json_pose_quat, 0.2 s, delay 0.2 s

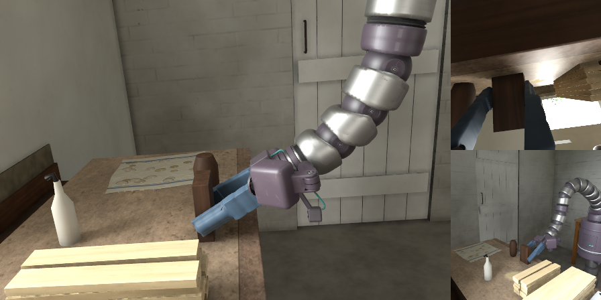R 776 -91 38, 86 0 -51, 0 100 0, 78. Camera 693 523 367, 5 -95 -30, -100 -2 -8
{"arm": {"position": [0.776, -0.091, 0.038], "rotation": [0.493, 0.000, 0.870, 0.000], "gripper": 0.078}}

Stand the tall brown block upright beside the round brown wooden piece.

{"arm": {"position": [0.775, -0.091, 0.035], "rotation": [0.489, -0.001, 0.872, -0.002], "gripper": 0.096}}
